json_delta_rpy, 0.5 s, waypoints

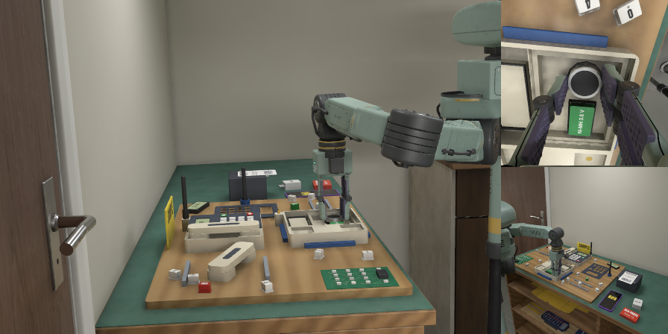R 531 -61 49, 0 0 -100, -100 -9 0, 38. Base. Camera 745 1412 436, -1 -98 -18, -100 2 -5

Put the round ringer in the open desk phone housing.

{"arm": {"position": {"x": 0.9, "y": 0.7, "z": -1.6}, "rotation": {"roll": 0.0, "pitch": 0.1, "yaw": -8.7}, "grip": 0.27}}
